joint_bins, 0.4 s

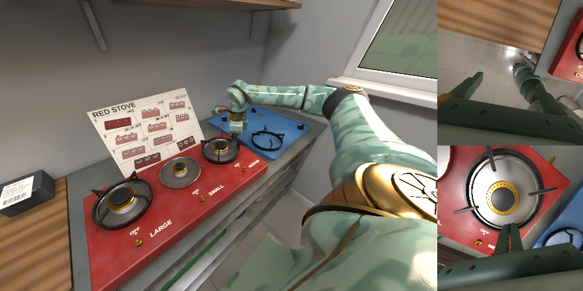R joints 101 71 -98 99 -121 103 -48, 461 -424 126, 0 0 -100, 69 -73 0, 5. L joints 158 73 -130 122 154 -121 86, 357 354 283, 0 0 -100, 0 -100 0, 110. Torso joints 333. Base. Head -41 40. Camera 132 -55 519, 58 -50 -64, -65 -76 0

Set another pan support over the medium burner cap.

128 128 128 128 128 128 128 45 128 128 128 128 128 128 128 255 128 128 128 128 128 128
